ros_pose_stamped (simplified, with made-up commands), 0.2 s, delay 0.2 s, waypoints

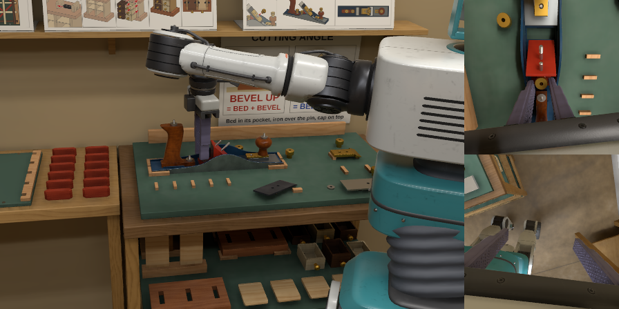R 269 -200 302, 0 0 -100, 0 -100 0, 128. L 303 574 61, 0 0 -100, -81 -58 0, 28. Base. Camera -977 162 682, 88 23 -42, 27 -96 4
right_pose: {position: {x: 0.2694, y: -0.2000, z: 0.3019}, orientation: {x: -1.000, y: 0.000, z: 0.000, w: 0.000}}
right_gripper: {position: 0.1280}
left_pose: {position: {x: 0.3031, y: 0.5742, z: 0.0606}, orientation: {x: 0.890, y: -0.457, z: 0.002, w: 0.001}}
left_gripper: {position: 0.0278}
base: {forward: 0.0000, left: 0.0000, turn_left: 0.000}

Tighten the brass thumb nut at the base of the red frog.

right_pose: {position: {x: 0.2690, y: -0.2008, z: 0.3012}, orientation: {x: -1.000, y: 0.000, z: 0.000, w: 0.001}}
left_pose: {position: {x: 0.3026, y: 0.5735, z: 0.0607}, orientation: {x: 0.909, y: -0.416, z: 0.002, w: 0.000}}
left_gripper: {position: 0.0168}
base: {forward: -0.0002, left: -0.0001, turn_left: 0.000}
